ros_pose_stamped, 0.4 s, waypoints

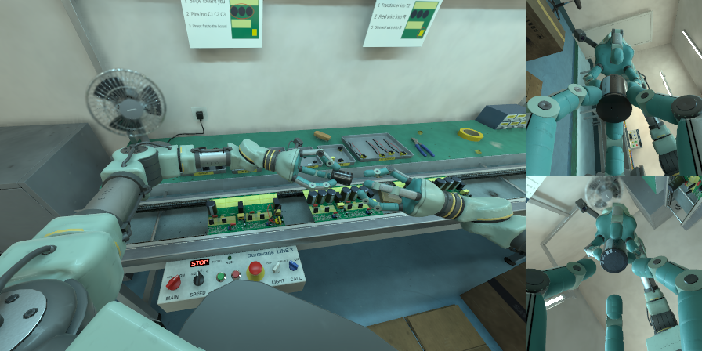R 509 -60 331, 0 100 1, -94 0 -33, 42, tips 0 -29 146, 25 14 147, -25 15 147. L 511 27 329, 1 -100 1, 26 2 97, 29, tips 0 22 146, 19 -11 146, -20 -11 147. Base. Head 22 42. Camera 84 54 670, 69 27 -67, 38 -93 2
right_pose: {position: {x: 0.5090, y: -0.0598, z: 0.3311}, orientation: {x: -0.574, y: 0.406, z: 0.413, w: 0.579}}
right_gripper: {position: 0.0418}
right_thumb: {thumb_x: 0.0000, thumb_y: -0.0290, thumb_z: 0.1465}
right_index: {index_x: 0.0253, index_y: 0.0142, index_z: 0.1468}
right_middle: {middle_x: -0.0248, middle_y: 0.0146, middle_z: 0.1468}
left_pose: {position: {x: 0.5113, y: 0.0268, z: 0.3292}, orientation: {x: 0.695, y: 0.096, z: -0.090, w: 0.707}}
left_gripper: {position: 0.0288}
left_thumb: {thumb_x: 0.0000, thumb_y: 0.0222, thumb_z: 0.1463}
left_index: {index_x: 0.0190, index_y: -0.0114, index_z: 0.1459}
left_middle: {middle_x: -0.0200, middle_y: -0.0110, middle_z: 0.1467}
base: {forward: 0.0000, left: 0.0000, turn_left: 0.000}
head: {pan: 0.385, tilt: 0.734}

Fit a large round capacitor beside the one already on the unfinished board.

right_pose: {position: {x: 0.5153, y: -0.0558, z: 0.3291}, orientation: {x: -0.574, y: 0.409, z: 0.413, w: 0.577}}
right_gripper: {position: 0.0416}
right_index: {index_x: 0.0246, index_y: 0.0145, index_z: 0.1467}
right_middle: {middle_x: -0.0248, middle_y: 0.0147, middle_z: 0.1467}
left_pose: {position: {x: 0.5179, y: 0.0315, z: 0.3268}, orientation: {x: 0.693, y: 0.098, z: -0.093, w: 0.708}}
left_gripper: {position: 0.0141}
left_thumb: {thumb_x: 0.0000, thumb_y: 0.0070, thumb_z: 0.1399}
left_index: {index_x: -0.0005, index_y: -0.0003, index_z: 0.1356}
left_middle: {middle_x: 0.0002, middle_y: 0.0016, middle_z: 0.1363}
base: {forward: 0.0071, left: -0.0010, turn_left: 0.240}
head: {pan: 0.384, tilt: 0.734}
